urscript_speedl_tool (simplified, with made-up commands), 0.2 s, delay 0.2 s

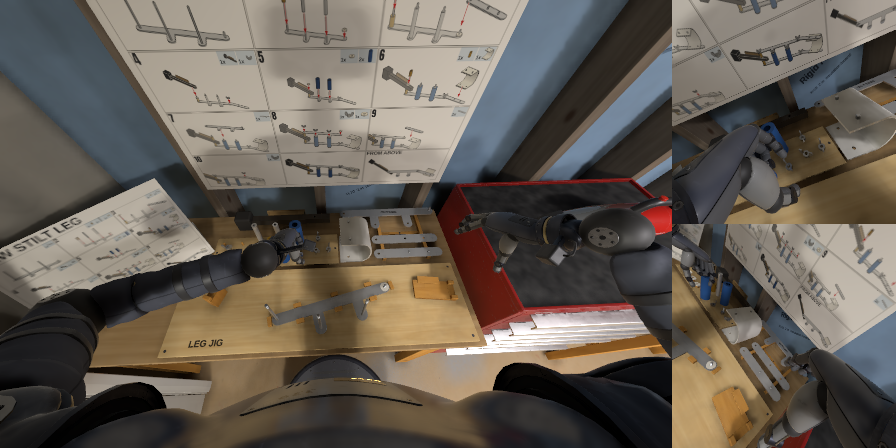R 344 472 276, -9 100 -1, -46 -3 89, 96, tips 15 -12 123, 21 106 124, 4 106 125, -13 107 122, -28 104 102. L -105 595 333, 27 96 7, 14 3 -99, 26, tips 15 -18 124, 15 -75 125, 6 -43 74, -10 -40 66, -21 -39 60. Base. Camera 721, 0 80 59, 100 0 0

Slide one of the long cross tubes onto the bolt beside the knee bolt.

right: speedl(in_tool([0.000, 0.000, 0.000, 0.00, 0.00, 0.00]), a=5)
right: rq_move(0)
right: set_thumb([0.000, 0.000, 0.000])
right: set_index([0.000, 0.000, 0.000])
right: set_middle([0.000, 0.000, 0.000])
right: set_ring([0.000, 0.000, 0.000])
right: set_little([0.000, 0.000, 0.000])
left: speedl(in_tool([-0.152, -0.158, -0.109, 0.03, 0.19, -0.10]), a=5)
left: rq_move(186)
left: set_thumb([0.000, 0.000, 0.000])
left: set_index([0.000, 0.000, 0.000])
left: set_middle([0.000, 0.000, 0.000])
left: set_ring([0.000, 0.000, 0.000])
left: set_little([0.000, 0.000, 0.000])
set_base([0.000, 0.000, 0.00])
